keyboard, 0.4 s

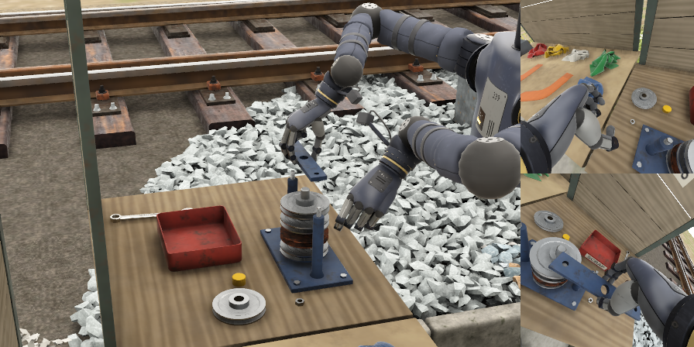R 98 730 1656, 0 100 0, -97 0 -26, 32, tips 15 23 124, 23 71 126, 7 71 125, -10 43 56, -22 42 51. L 161 727 1325, -38 90 22, 50 0 86, 29, tips 16 -16 107, 16 -77 108, 6 -43 74, -10 -40 66, -21 -39 59. Base. Camera 929, 0 42 91, 100 1 0

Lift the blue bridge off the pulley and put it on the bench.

R> d2 f61 w75 x15
